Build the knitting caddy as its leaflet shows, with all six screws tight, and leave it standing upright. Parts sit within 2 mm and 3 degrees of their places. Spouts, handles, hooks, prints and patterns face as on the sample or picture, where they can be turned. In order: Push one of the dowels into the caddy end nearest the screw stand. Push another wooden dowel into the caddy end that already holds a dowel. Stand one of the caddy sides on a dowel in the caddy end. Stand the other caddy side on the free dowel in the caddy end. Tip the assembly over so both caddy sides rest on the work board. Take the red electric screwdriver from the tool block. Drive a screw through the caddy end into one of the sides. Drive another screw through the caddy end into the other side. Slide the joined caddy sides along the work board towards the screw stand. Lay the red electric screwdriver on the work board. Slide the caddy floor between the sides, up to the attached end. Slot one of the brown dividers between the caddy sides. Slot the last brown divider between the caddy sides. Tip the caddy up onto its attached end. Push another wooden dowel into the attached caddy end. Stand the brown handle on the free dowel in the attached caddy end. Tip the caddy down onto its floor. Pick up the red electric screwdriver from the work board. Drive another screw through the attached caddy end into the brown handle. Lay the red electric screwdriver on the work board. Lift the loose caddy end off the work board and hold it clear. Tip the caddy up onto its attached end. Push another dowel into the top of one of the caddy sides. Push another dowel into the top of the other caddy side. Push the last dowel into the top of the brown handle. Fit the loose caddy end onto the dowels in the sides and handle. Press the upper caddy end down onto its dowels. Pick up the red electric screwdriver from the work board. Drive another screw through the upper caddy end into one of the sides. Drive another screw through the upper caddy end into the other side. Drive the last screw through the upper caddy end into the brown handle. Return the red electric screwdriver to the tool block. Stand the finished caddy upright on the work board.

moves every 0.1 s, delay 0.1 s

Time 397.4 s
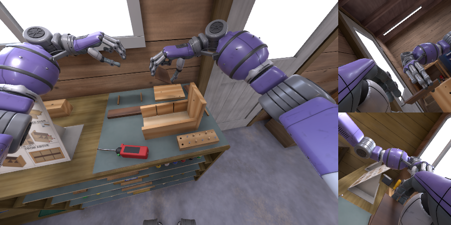C549 R488564351450586490415449487067t514506625i524588625m507589625r490542556e568550300 L453551360569571515430570485025t515473624i523433625m506433626r490460566e405556283 E500549

R452502500499498512500
R463504501499498512500
R475503501499498512500
R489503500499498510500
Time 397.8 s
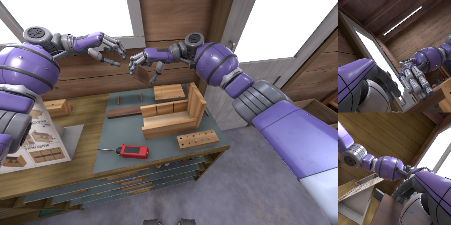C549 R472564351436576486426435486067t514506625i524588625m507589625r490542556e555555301 L453552360569571515430570485025t515473624i523433625m506433626r490460566e405557283 E500549

R497503500500498508500
R500502501
R500501500500500501500
hold
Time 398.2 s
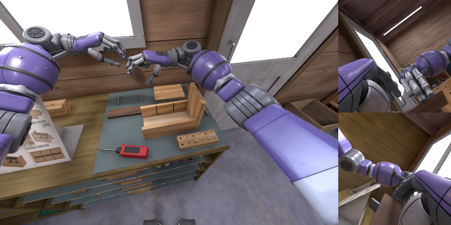C549 R470565351431571485431429485067t514506625i524588625m507589625r490542556e552557301 L452552360569571515430570485025t515473624i523433625m506433626r490460566e405557283 E500549

hold
R500500500 L507507501500499500500
L513514502500497500500
L518518503
